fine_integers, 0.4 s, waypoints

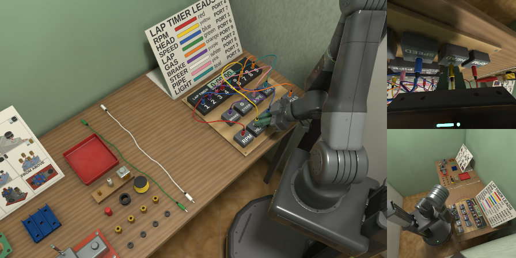R 320 -176 67, 70 11 -70, -16 99 0, 11. Base. Camera 235 557 1042, 24 -50 -83, -89 -45 1
32039,-17555,6686,-1963,23448,751,1117,0,0,0

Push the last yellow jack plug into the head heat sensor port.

31995,-17562,5611,-1952,23541,814,7,2,18,3
